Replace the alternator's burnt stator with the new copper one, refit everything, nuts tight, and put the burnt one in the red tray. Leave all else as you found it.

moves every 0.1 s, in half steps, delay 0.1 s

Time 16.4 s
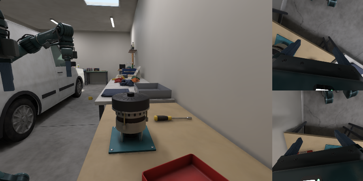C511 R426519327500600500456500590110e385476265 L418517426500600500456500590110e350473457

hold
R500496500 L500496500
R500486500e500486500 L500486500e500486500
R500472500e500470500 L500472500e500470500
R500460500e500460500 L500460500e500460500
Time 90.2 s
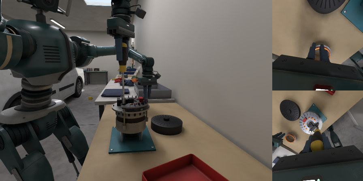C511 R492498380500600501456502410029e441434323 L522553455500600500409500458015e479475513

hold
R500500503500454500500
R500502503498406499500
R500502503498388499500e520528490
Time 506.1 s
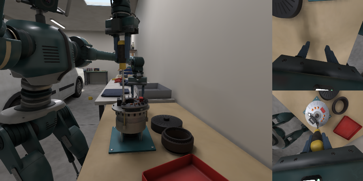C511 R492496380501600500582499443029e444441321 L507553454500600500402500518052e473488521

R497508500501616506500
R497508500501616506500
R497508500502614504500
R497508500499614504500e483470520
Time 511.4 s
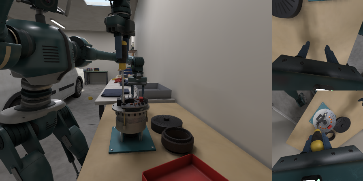C511 R492496381501600500575499566029e449452318 L507553454500600500402500518052e473489521

R498510499499616504500e492480504
R500510497499616504500e491478506
R498510499499614504500
R498510499499614504500
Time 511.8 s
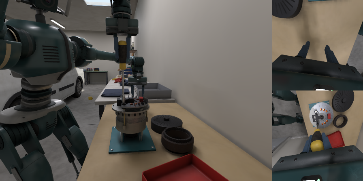C511 R492496381501600500599499488029e447447319 L507553454500600500402500518052e473489521

R497510498499616504500
R497510498499616504500e488476509
R498510499499616504500e487472510
R497510500499614504500e488474513
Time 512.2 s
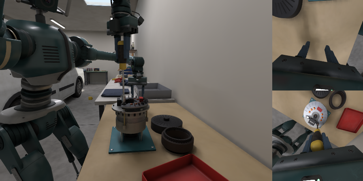C511 R492496381501600500557500418029e444441321 L507553454500600500402500518052e473488521

R497510500501614506500e488476513
R497510500501616506500e488476513
R497510500501616506500e488474513
R497510500501616506500e485474516
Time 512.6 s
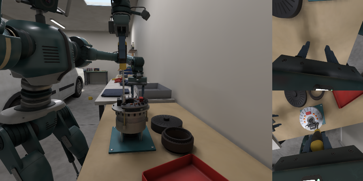C511 R492496380501600500487500401029e441435324 L507553454500600500402500518052e473488521

R497510500502614504500e484474518
R497510500502614504500e483472520
R498510499502614504500e485472524
R500510500502616504500e482472527
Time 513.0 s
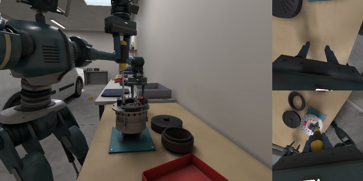C511 R491496380501600500418501443029e437429328 L507553454500600500402500518052e473488521

R500510500502614504500e483472530
R500508500502608504500
R500500500500568503500
R500492500500518500500
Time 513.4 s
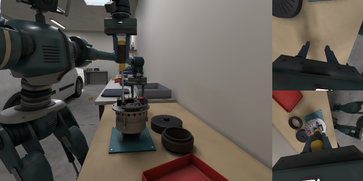C511 R491497380501600501401501516029e433424333 L507553454500600500402500518052e473489521

R500490500500460500500
R500492500501414498500
R500498500501394498500
R500500500500390497500
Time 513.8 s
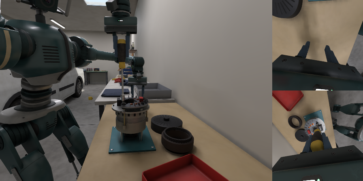C511 R491495380500600501405501469029e436428329 L507553454500600500402500518052e473488521

R502500501500386497500
R502500501500388497500e519528482
R500500500501386498500
R499500502500388500500
